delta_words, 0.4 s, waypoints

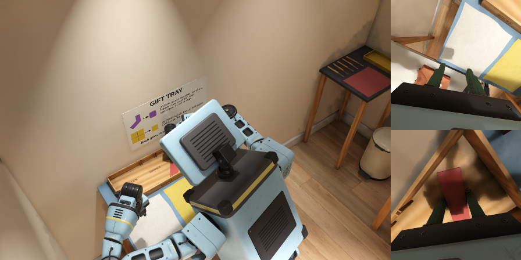R -164 1605 1284, 0 100 0, 100 0 4, 49. L -288 1439 810, -1 100 0, 66 0 75, 50. Base. Camera 1623, -2 73 68, 100 3 0

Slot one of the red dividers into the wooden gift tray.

R up 8 close 19 L right 3 away 5 tipaway 1 tipright 1 B500500500
